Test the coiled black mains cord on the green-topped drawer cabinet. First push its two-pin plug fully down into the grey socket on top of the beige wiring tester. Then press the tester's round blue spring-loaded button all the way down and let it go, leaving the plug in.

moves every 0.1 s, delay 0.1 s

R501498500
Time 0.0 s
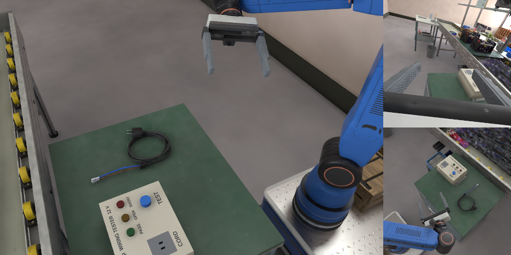C544 R530606408507527404401488489128

R497502501502503498500
R490508504506507495500
R482515508511512491500
R474521512516518487493
R472523513518522486500
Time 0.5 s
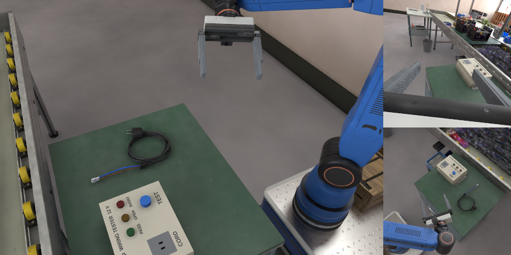C544 R522612411496540409400501505128

R472523513518524486481
R472523514517526488500
R472522515517527489472
R473522514516528491500
R472523514515529493484
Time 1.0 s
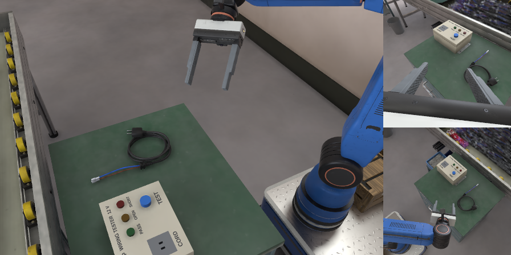C544 R507625418472568433415515550095

R471523514514530495500
R470524515512531497487
R468526514510532500500
R465529514509533503500
R461532512506532506500
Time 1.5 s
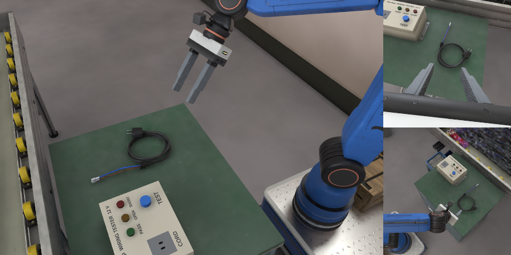C544 R492638425451580466450506587066

R458535510503530508500
R461534507501524509500
R468529503500516507500
R477522501500509504500
R485517499500503501500
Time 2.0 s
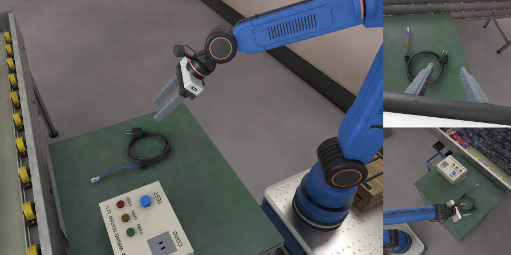C544 R472656429434575493490500599066

R492510499
R497503499500500500500
hold
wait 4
R502496500
hold
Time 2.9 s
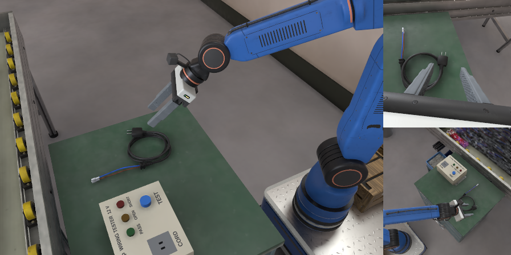C544 R469660429434575494491500600066

hold
hold
R495504494
R488511489500500500488
R481519488
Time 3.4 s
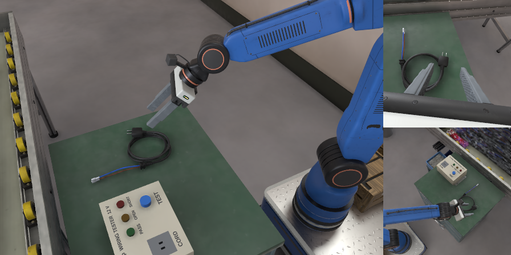C544 R466662426434575494491500600066

R479521491500500501500
R482520494500500500500
R488514496
R492508498500500499500
R495505499
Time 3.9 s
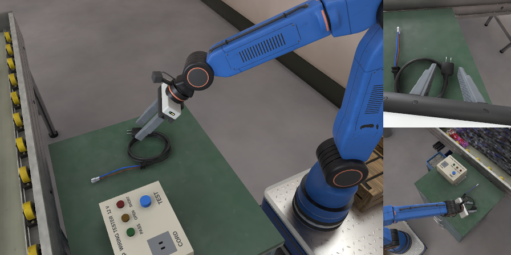C544 R458671424434575494491500600054

hold
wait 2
R501498500500500500460
R501498500500500500460
R501498500500500500460
hold
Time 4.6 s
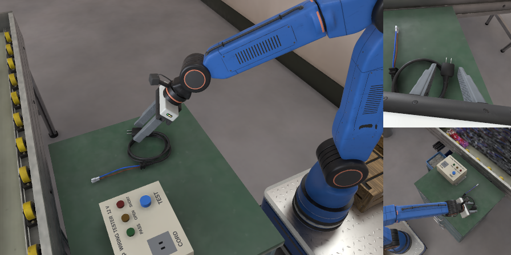C544 R457673424435576494491500600048

R501497499500500500460
R501498499500500500490
R501498500500500500490
R501498500500500500490
R501497499500500500490
hold
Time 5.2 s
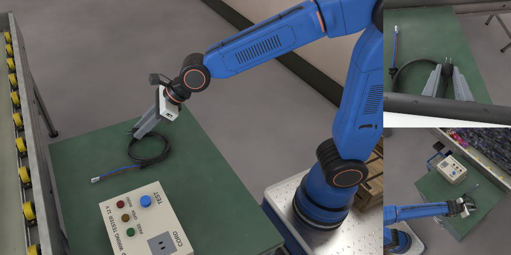C544 R457673424435576494491500600028

R501498500
hold
hold
hold
R501489498501499502500
R502479496501499503500
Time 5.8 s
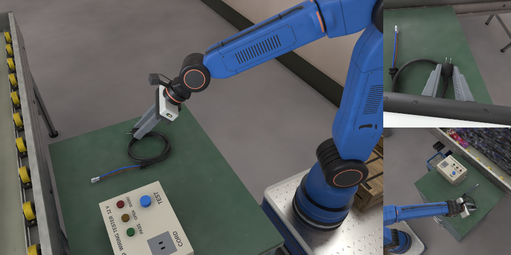C544 R457672423435575494491500600028

R504470490504495505500
R505467484508490506500
R507466476514483507500
R509468470519477507500
R510473466522475507500
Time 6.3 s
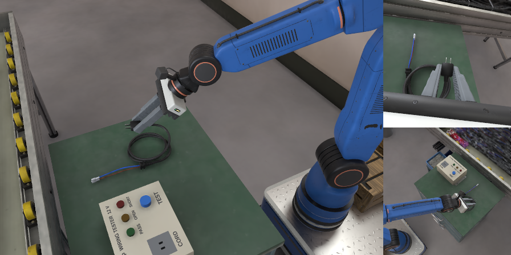C544 R459658416429570493473483595028

R511476465523474506500
R511480465523474506500
R511482465523475506500
R510485465523475506500
R510486466523475506500
